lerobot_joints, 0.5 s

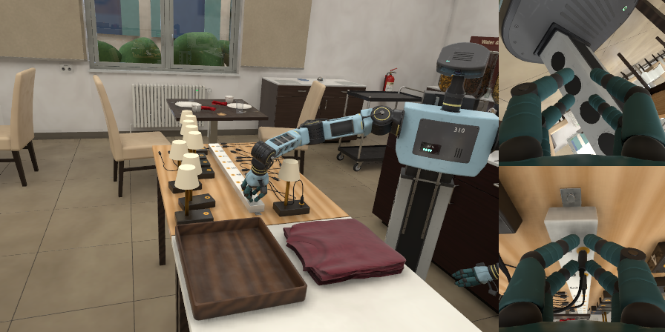R joints 44 68 -41 60 -123 99 -146, 392 -638 859, -28 -23 -93, 64 -77 0, 4, tips 18 -10 131, 19 10 131, -19 11 131, -19 -11 131. L joints -6 33 -97 33 7 51 -146, -27 224 477, -10 -77 -63, 66 -53 53, 17, tips 19 17 131, 19 -17 131, -19 -16 131, -19 17 131. Torso joints 671. Base. Camera 1579 -200 1465, -87 -34 -36, -38 92 7
{"right_j1.pos": 43.9, "right_j2.pos": 68.2, "right_j3.pos": -40.6, "right_j4.pos": 59.7, "right_j5.pos": -123.4, "right_j6.pos": 99.1, "right_j7.pos": -145.6, "right_grip.pos": 3, "right_thumb_x.pos": 18.4, "right_thumb_y.pos": -9.8, "right_thumb_z.pos": 131.0, "right_index_x.pos": 18.6, "right_index_y.pos": 9.9, "right_index_z.pos": 130.8, "right_middle_x.pos": -18.6, "right_middle_y.pos": 11.2, "right_middle_z.pos": 131.2, "right_ring_x.pos": -18.6, "right_ring_y.pos": -11.1, "right_ring_z.pos": 131.3, "left_j1.pos": -5.5, "left_j2.pos": 33.1, "left_j3.pos": -97.5, "left_j4.pos": 32.9, "left_j5.pos": 6.8, "left_j6.pos": 50.5, "left_j7.pos": -146.0, "left_grip.pos": 15, "left_thumb_x.pos": 18.6, "left_thumb_y.pos": 16.8, "left_thumb_z.pos": 131.2, "left_index_x.pos": 18.6, "left_index_y.pos": -16.6, "left_index_z.pos": 131.1, "left_middle_x.pos": -18.6, "left_middle_y.pos": -16.4, "left_middle_z.pos": 131.0, "left_ring_x.pos": -18.6, "left_ring_y.pos": 16.7, "left_ring_z.pos": 131.1, "t1.pos": 670.9, "forward.pos": 0.0, "left.pos": 0.0, "turn_left.pos": 0.0}

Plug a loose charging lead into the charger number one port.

{"right_j1.pos": 43.3, "right_j2.pos": 68.2, "right_j3.pos": -40.7, "right_j4.pos": 59.2, "right_j5.pos": -122.9, "right_j6.pos": 98.1, "right_j7.pos": -146.0, "right_grip.pos": 3, "right_thumb_x.pos": 18.8, "right_thumb_y.pos": -9.4, "right_thumb_z.pos": 130.6, "right_index_x.pos": 18.6, "right_index_y.pos": 9.6, "right_index_z.pos": 130.5, "right_middle_x.pos": -18.6, "right_middle_y.pos": -14.9, "right_middle_z.pos": 117.1, "right_ring_x.pos": -18.6, "right_ring_y.pos": 14.1, "right_ring_z.pos": 117.3, "left_j1.pos": -5.4, "left_j2.pos": 33.6, "left_j3.pos": -97.5, "left_j4.pos": 33.7, "left_j5.pos": 6.8, "left_j6.pos": 50.1, "left_j7.pos": -145.9, "left_grip.pos": 16, "left_thumb_x.pos": 18.6, "left_thumb_y.pos": 16.4, "left_thumb_z.pos": 130.7, "left_index_x.pos": 18.6, "left_index_y.pos": -17.2, "left_index_z.pos": 130.6, "left_middle_x.pos": -18.6, "left_middle_y.pos": -16.8, "left_middle_z.pos": 131.1, "left_ring_x.pos": -18.6, "left_ring_y.pos": 16.5, "left_ring_z.pos": 131.1, "t1.pos": 670.3, "forward.pos": -0.1, "left.pos": 0.1, "turn_left.pos": 0.0}
